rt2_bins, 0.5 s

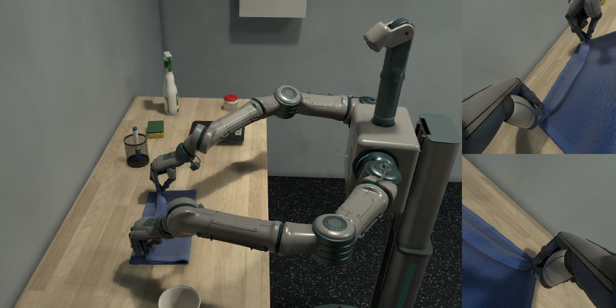R 711 144 41, 18 4 -98, 97 18 19, 0, tips 15 40 122, 24 53 121, 6 51 122, -8 28 64, -17 31 56. L 658 404 40, 17 -6 -98, -93 33 -18, 0, tips 18 -53 117, 20 -61 122, 5 -51 123, -12 -48 119, -27 -50 106. Camera 280 1211 874, 16 -83 -53, -98 -18 0

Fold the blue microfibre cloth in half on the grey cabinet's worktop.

0 138 130 128 128 128 128 255 128 128 128 128 128 128 128 128 128 128 128 128 128 128 128 142 131 129 128 128 128 255 128 128 128 128 128 128 128 128 128 128 128 128 128 128 128
